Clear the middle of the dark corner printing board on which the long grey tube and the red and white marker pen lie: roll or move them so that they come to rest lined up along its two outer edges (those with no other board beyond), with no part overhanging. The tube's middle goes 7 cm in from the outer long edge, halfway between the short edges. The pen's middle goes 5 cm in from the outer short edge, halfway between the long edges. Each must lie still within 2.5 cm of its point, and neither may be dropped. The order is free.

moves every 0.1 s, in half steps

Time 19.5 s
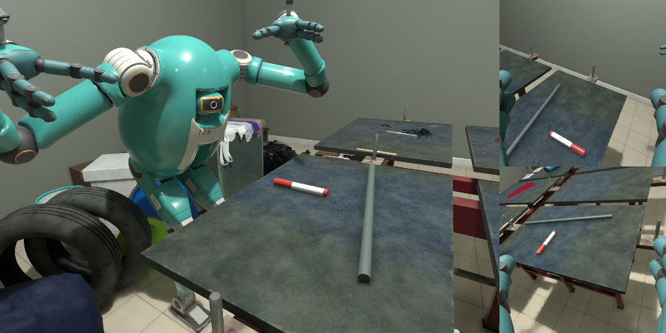C520 R437508358593537495487521403126t500425646i512574647m488574647e359541407 L524484434491524403400498508126t500575645i512426647m488426647e563521534

hold
hold
hold
R500500500
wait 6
Re513510494
Re534526482
R500500500e549536475
Re557536473
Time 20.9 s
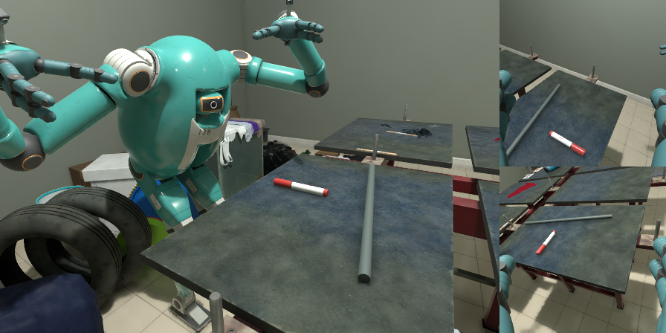C520 R437508358593537495487521403126t500425646i512574647m488574647e365546404 L524484434491524403400498508126t500575645i512426647m488426647e563521534

Re559530472
R500502500e561528472
Re561524472
Re561518472
Rt500503500i500497500m500497500e559514474 L501498502
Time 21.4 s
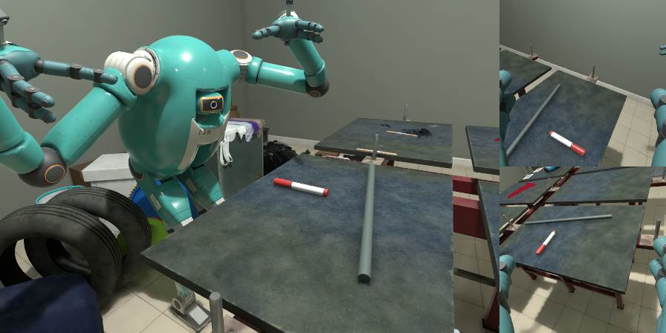C520 R437508358593536495487521403126t500425646i512574647m488574647e381553397 L524484434491524403400498508126t500575645i512426647m488426647e563521534

R510504505t500512500i500489500m500489500 L503494510
R524510512499500504500i500488500m500488500 L503488518
R542514521500502513500t500510499i500489499m500489499 L506484527
R558518527498504521500t500507499i500490499m500490499 L505478532
R567520528495508533500t500506500i500489500m500489500 L508478533
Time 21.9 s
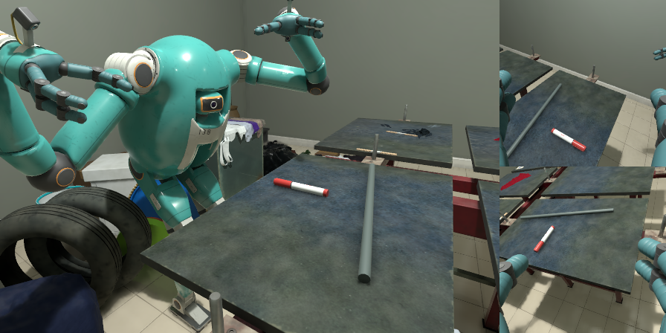C520 R445511362589544493483519403101t500439645i512558647m488558647e386554395 L525481440491524403400498508126t500575645i512426647m488426647e565518538

R567520528493510542500t500506500i500488500m500488500 L508478533
R565518531494512543500t500506500i500487498m500487498 L507480531
R565520531494512543500t500507500i500488494m500488494 L505484526
R570524532492512544500t500508500i500487487m500487487 L502490514
R572526533492514542500t500509499i500488486m500488486
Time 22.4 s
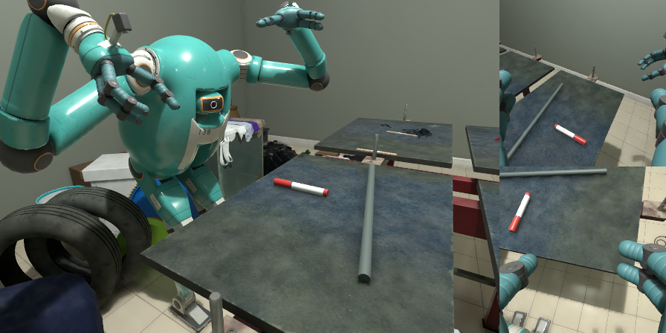C520 R462517369564574481468502405072t500449646i512538640m488538640e384536384 L526476447491524403400498508126t500575645i512426647m488426647e566515543

R575526534492514538500t500509495i500489490m500489490
R575526534494512535500t500510492i500491496m500491496
R561524530495510526500t500510488i500497499m500497499e537380464
R541516519496506516500t500512488i500496499m500496499
R529512514498504509500t500510492i500498500m500498500 L500500500
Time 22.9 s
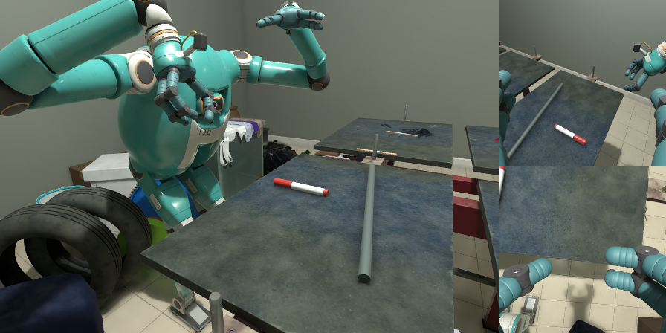C520 R478524377538587469460486410043t500466633i512526631m488526631e391505373 L526476447491524403400498508126t500575645i512426647m488426647e566515543

R526510511500504508500t500507496i500498500m500498500e519436494
R527510513500502508500t500501502i500499500m500499500e526444495
R526510511500504506500i500495498m500495498e536462494
R526512511498504507500t500501500i500499500m500499500e545482489
R536522516499506511500t500504498i500501500m500501500e583532478 Le499502498
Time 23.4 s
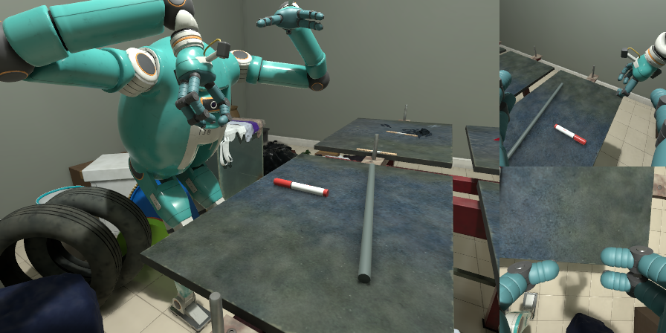C520 R485527380530589467457481412034t500471632i512522630m488522630e400492371 L526476447491524403400498508126t500575645i512426647m488426647e566516543

R553526524497506511500e615558474
R567534530495508512500t500502499e630560483
R572538533495508512500e630556497
R575542536496508507500
R575548534498508501500
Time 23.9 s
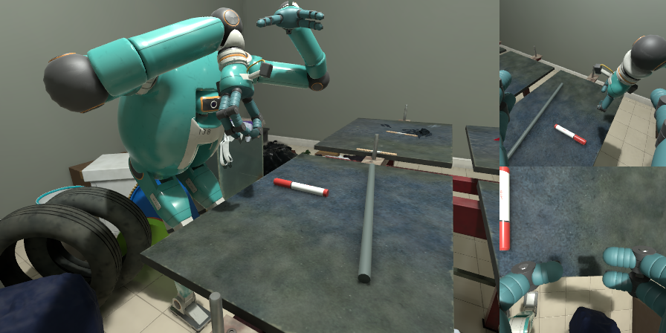C520 R502536388518591462453474416033t500474630i512525630m488525630e433507369 L526476447491524403400498508126t500575645i512426647m488426647e566515543

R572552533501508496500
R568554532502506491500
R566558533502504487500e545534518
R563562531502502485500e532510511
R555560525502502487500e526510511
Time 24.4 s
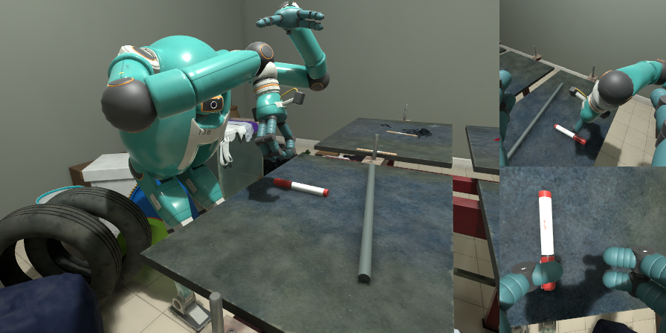C520 R520551396524589462447479418033t500474630i512525630m488525630e449516374 L526476447491524403400498508126t500575645i512426647m488426647e566515543

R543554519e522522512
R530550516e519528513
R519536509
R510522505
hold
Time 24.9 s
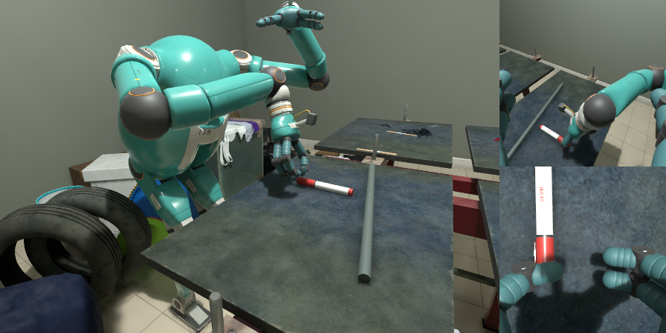C520 R528562400526589462446481418033t500474630i512525630m488525630e453521377 L526476447491524403400498508126t500575645i512426647m488426647e566515543

R500502500
hold
R500500500
R502496499499500498500
R510484499
R522478498
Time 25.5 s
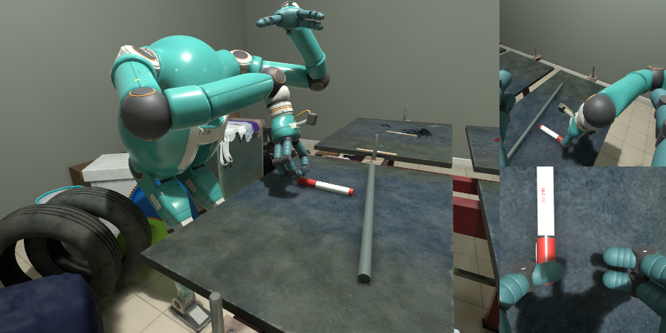C520 R529561400527588462446481418033t500474630i512525630m488525630e454520377 L526476447491524403400498508126t500575645i512426647m488426647e566515543

R539482499502502499500
R552492499502504499500
R554504499
R546514499500502500500
R529520498
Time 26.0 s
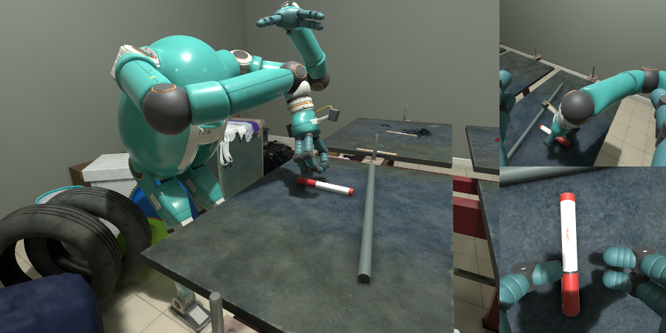C520 R541560399526589462444482419033t500474630i512525630m488525630e463520382 L526476447491524403400498508126t500575645i512426647m488426647e566515543

R514518498
R504512499
hold
hold
hold
hold
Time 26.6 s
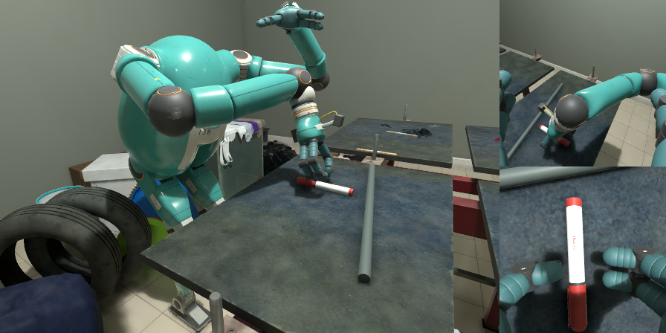C520 R543563399526589462444482419033t500474630i512525630m488525630e464521383 L526476447491524403400498508126t500575645i512426647m488426647e566515543

R498504501
R498506499500498500500
R499510498
R500512500
R501512502
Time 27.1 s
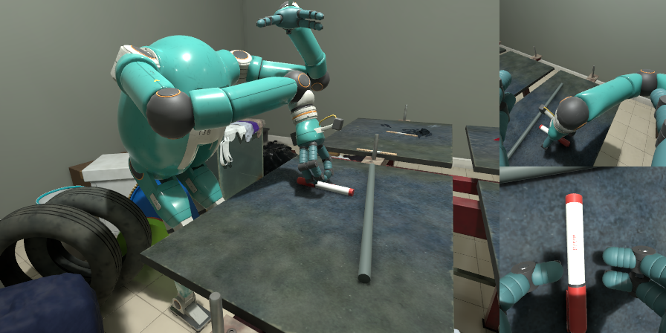C520 R543565399527589462445482419033t500474630i512525630m488525630e463522382 L526476447491524403400498508126t500575645i512426647m488426647e566515543

R500512500
R500512500
R500512500
R500510500
R500510500
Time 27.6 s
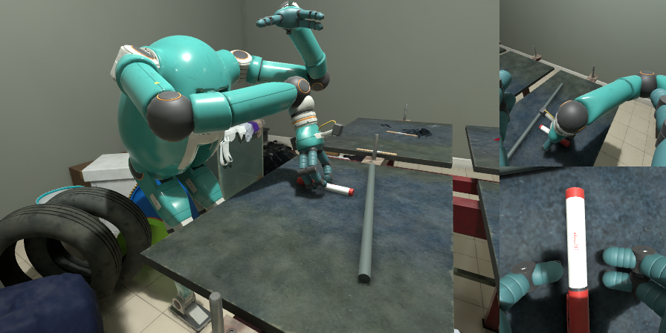C520 R543568399526589462444482419033t500474630i512525630m488525630e463523383 L526476447491524403400498508126t500575645i512426647m488426647e566515543

R500510500
R500510500
R500508500
R500500500
hold
Rt500499501
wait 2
Rt500499501
Rt500500501
Rt500505500i500495500m500495500
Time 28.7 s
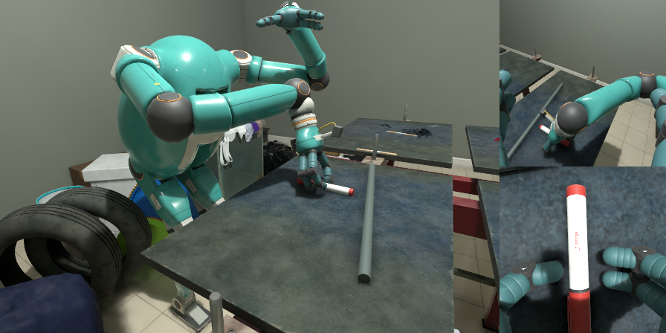C520 R543569399527589462445482419033t500475629i512525630m488525630e463524383 L526476447491524403400498508126t500575645i512426647m488426647e566515543

R500504500
hold
Rt500502500i500495500m500495500
R499502498t500502500i500495500m500495500
hold
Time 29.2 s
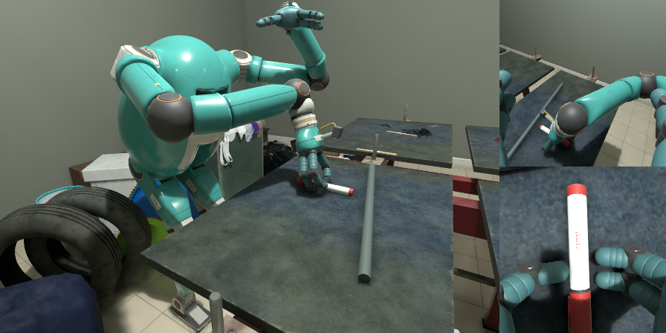C520 R543569399527589462445482419020t500480629i512518630m488518630e463524383 L526476447491524403400498508126t500575645i512426647m488426647e566515543

R499502498t500503500i500495500m500495500
Ri500495500m500495500
R500504500t500503500
Rt500504500i500495500m500495500
Rt500499500i500499500m500500501
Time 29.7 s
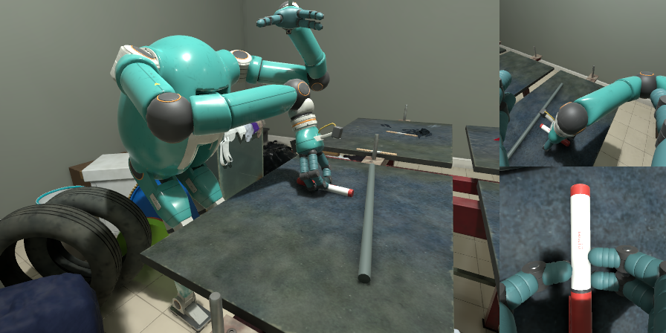C520 R543569399527589462444482419013t500483629i512512631m488513630e463524383 L526476447491524403400498508126t500575645i512426647m488426647e566515543

Rt500501499i500498499m500499499
Rt500503498i500497498m500497499
Rt500505498m500496499
Ri500497498
Rt500505498i500495498
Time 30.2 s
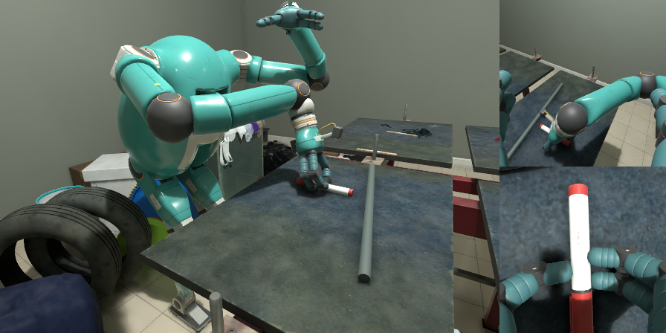C520 R543569399526589462444482419012t500484629i512512630m488513630e463524383 L526476447491524403400498508126t500575645i512426647m488426647e566515543

R501500502m500495499
R501496502
R500486500
R502476499t500504499i500496498m500496498
R502470499t500503499m500497498
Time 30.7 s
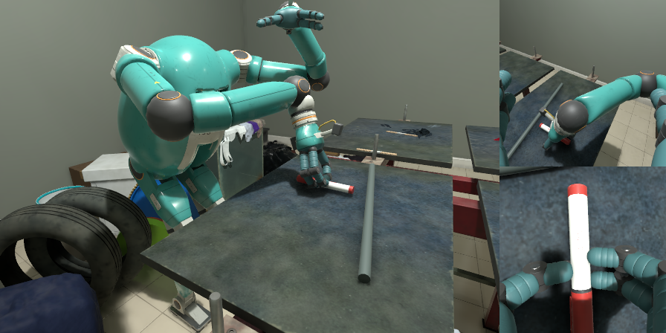C520 R543567399526589462444482419011t500484629i512512631m488512631e463522383 L526476447491524403400498508126t500575645i512426647m488426647e566515543

R501470502
R500478500
R500490500
hold
hold
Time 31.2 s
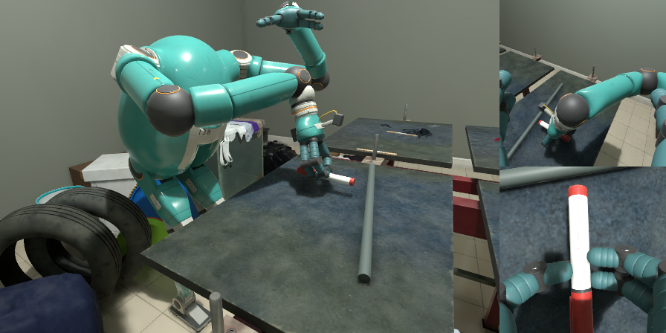C520 R543562399527589462444482419012t500483629i512512631m488512631e463520382 L526476447491524403400498508126t500575645i512426647m488426647e566515543

R494494485
R484486467
R471482444
R461480424
R453484412
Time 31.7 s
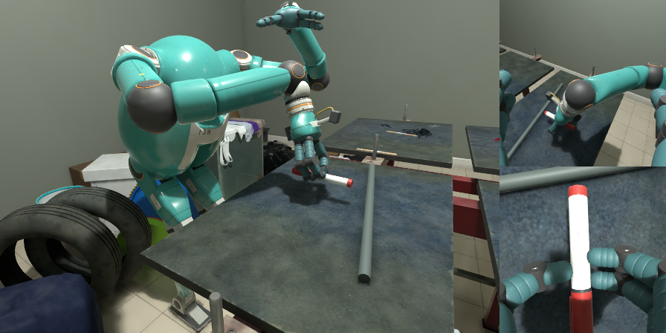C520 R537559388526589462444482419011t500483629i512512631m488512631e455517377 L526476447491524403400498508126t500575645i512426647m488426647e566515543

R451490404500498500500
R450496402
R450498400
R450500400498500499500
R450500400
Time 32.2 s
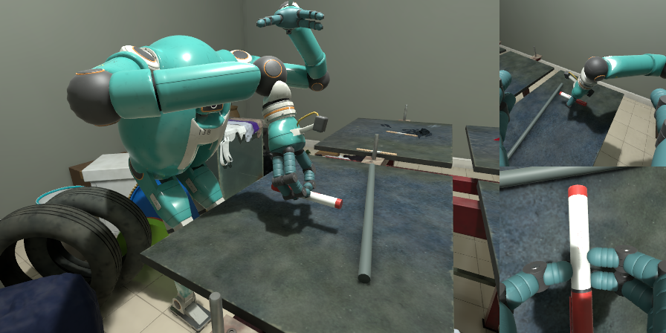C520 R524557361527589462445482418012t500483629i512512631m488512631e434511370 L526476447491524403400498509126t500575645i512426647m488426647e566515543

R448500403500498500500
R450500402500498500500
R450502402
R451508404
R456524415
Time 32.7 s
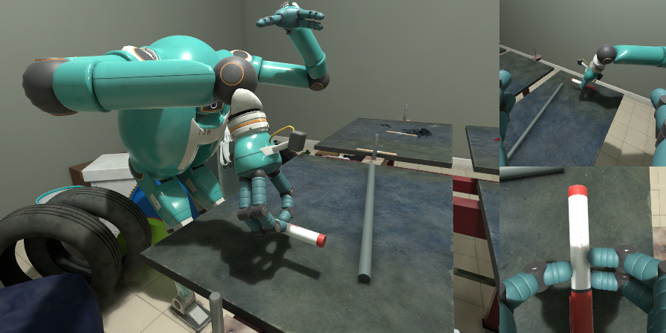C520 R510558335527589463446482418011t500483629i512512631m488512631e420507368 L526476447491524403400498508126t500575645i512426647m488426647e566515543

R462540428
R476544455
R490540480499500498500
R498530494
R499520498
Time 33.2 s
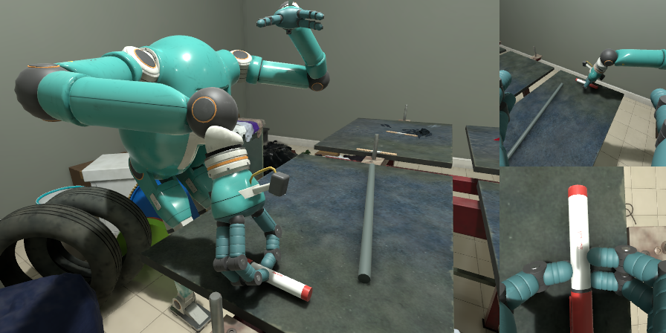C520 R505568324528589463446482418011t500483629i512512631m488512631e417509368 L526476447491524403400498508126t500575645i512426647m488426647e566515543

hold
R501504502
hold
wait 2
R501500502t500502499i500497498
R500498500t500501500i500499500m500499500
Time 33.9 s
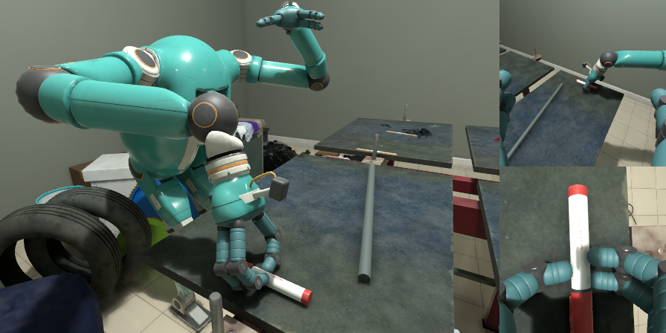C520 R505569325528589463446482418012t500483629i512512631m488513630e417510368 L526476447491524403400498508126t500575645i512426647m488426647e566515543

R500498500t500499500i500501500m500501500
Rt500498500i500502500m500502500
R500496500t500497500i500504500m500504500
R500492500t500495500i500505500m500505500
R500476500t500492500i500511500m500510500
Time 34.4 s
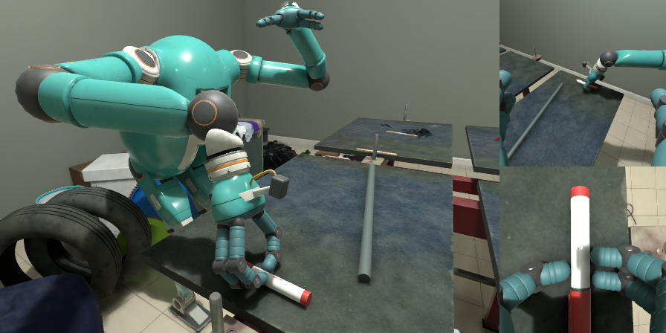C520 R505568325528589463446482418019t500480629i512515631m488516631e417509368 L526476447491524403400498508126t500575645i512426647m488426647e566515543

R503458503500498500500t500494501
R520442519498488499500t500497500
R540440538494476500500
R555454553490460501500
R562476561484448503500
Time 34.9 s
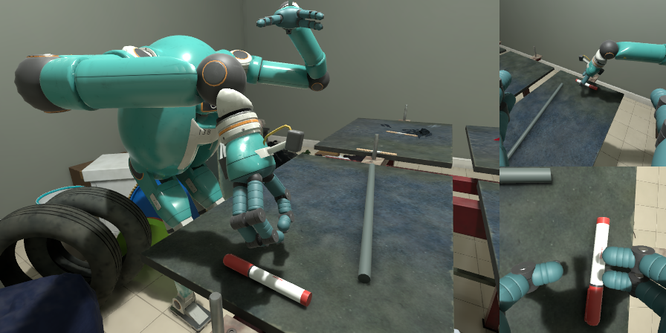C520 R512556332534587464461478411033t500474629i512524631m488524631e419506368 L526476447491524403400498508126t500575645i512426647m488426647e566515543

R562490563481444506500
R564494562478444511500
R564498562476446517500
R564500562475448522500
R562502561474452526500
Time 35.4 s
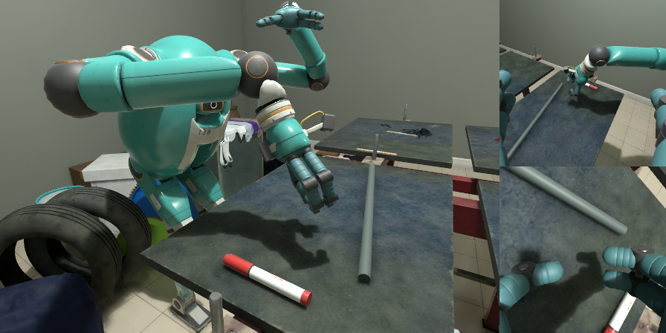C520 R529554349540585466512458410033t500474629i512524631m488524631e431508369 L526476447491524403400498508126t500575645i512426647m488426647e566515543

R561500559475452530500
R561500557477454534500
R558502554478458538500
R555504553481460541500
R555504553481462543500
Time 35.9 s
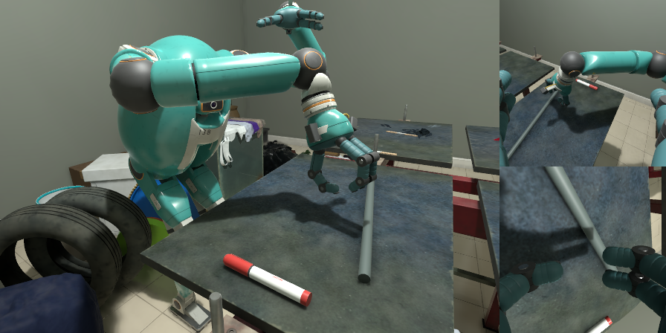C520 R545554363526589461560454435033t500474629i512524631m488524631e456507376 L526476447491524403400498508126t500575645i512426647m488426647e566515543

R553508551484464546500
R552512549485466548500
R554524551488470543500
R552534549492476536500
R535538535496486522500
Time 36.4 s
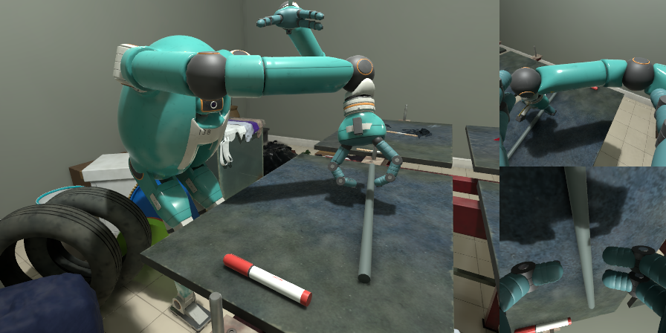C520 R559559377501589455589479461033t500474629i512524631m488524631e483506396 L526476447491524403400498508126t500575645i512426647m488426647e566515543

R518534518
R506522505
hold
R500502500
hold
hold
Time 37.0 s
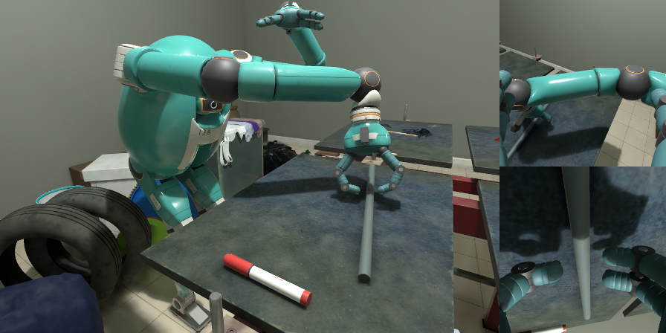C520 R561563379499589454591481463033t500474629i512524631m488524631e487508401 L526476447491524403400498508126t500575645i512426647m488426647e566515543

hold
R502500499
R505502496
R507504496
R507504496
R505506496
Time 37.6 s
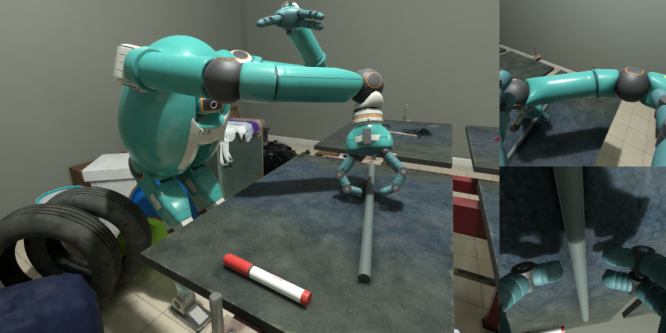C520 R562564378499589454591481463033t500474629i512524631m488524631e488508402 L526476447491524403400498508126t500575645i512426647m488426647e566515543

R501508498
R500512500
R500512500
R500512500
R500512500
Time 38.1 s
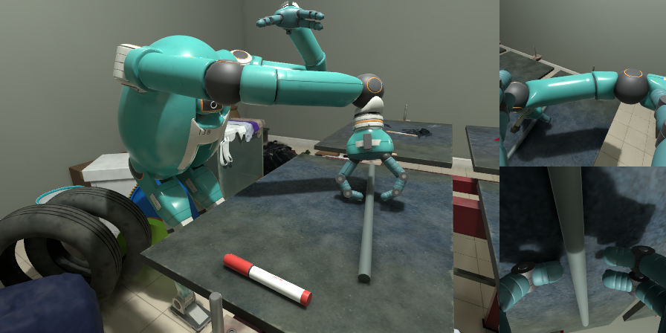C520 R562567378499589454591481463033t500474629i512524631m488524631e488509403 L526476447491524403400498508126t500575645i512426647m488426647e566515543

R500512500
R500510500
R500500500
hold
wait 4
Rt500502501i500499500m500499500
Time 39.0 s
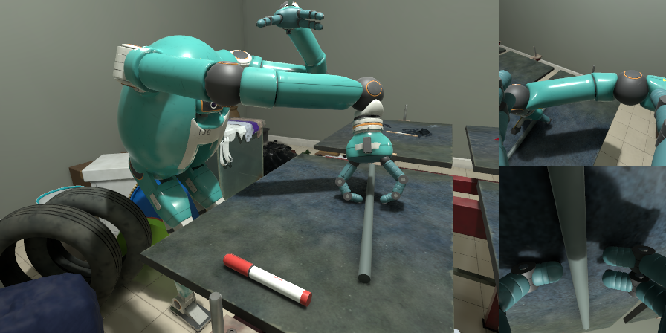C520 R562568378499589454591481463033t500475629i512524631m488524631e488510403 L526476447491524403400498508126t500575645i512426647m488426647e566515543

R500502500t500506501i500495500m500495500
Rt500506500
Ri500495500m500495500
Ri500495500m500495500
R500502500t500501500i500495500m500495500
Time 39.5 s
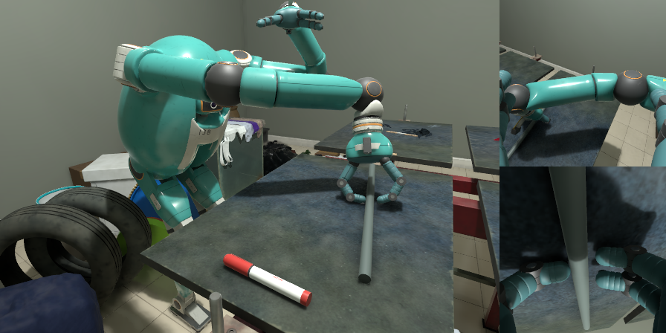C520 R562568378499589454591481463020t500481629i512518631m488518631e488510403 L526476447491524403400498508126t500575645i512426647m488426647e566515543

Rt500502500i500495500m500495500
R502502499t500503500i500495500m500495500
R502504499t500503500i500495500m500495500
Rt500504500i500495500m500495500
Rt500499500i500499500m500495500
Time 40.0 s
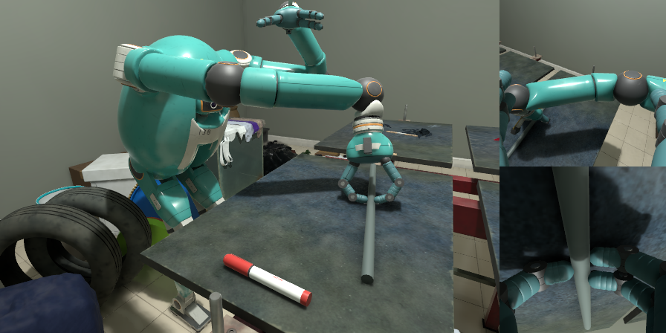C520 R563568378500589454591481463011t500484630i512513631m488512631e488510403 L526476447491524403400498508126t500575645i512426647m488426647e566515543

Rt500500499m500499499
Rt500502498i500498498m500498498
Rt500505498i500496498m500497498
Rt500505498m500496498
hold
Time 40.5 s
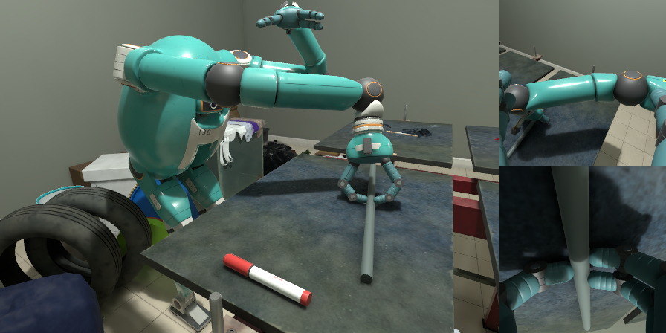C520 R563568378500589454591481463011t500484629i512513630m488511631e488510403 L526476447491524403400498508126t500575645i512426647m488426647e566515543

R498502501t500505498i500496499m500495498
R498498501
R498492501m500495497
R500482500t500504498m500495497
R502472499t500503499i500497499m500496498
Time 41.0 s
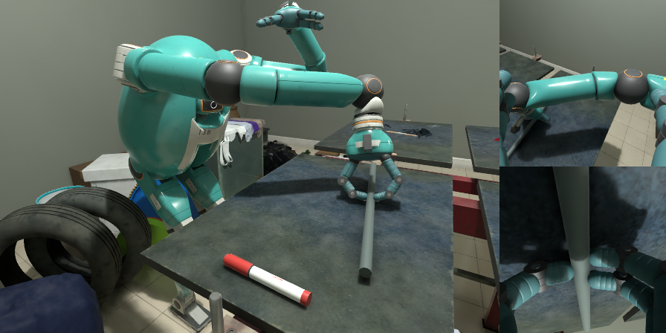C520 R563566378500589454591481463010t500484629i512512631m488511631e488509403 L526476447491524403400498508126t500575645i512426647m488426647e566515543

R500470500
R500472500
R500482500
hold
hold
hold
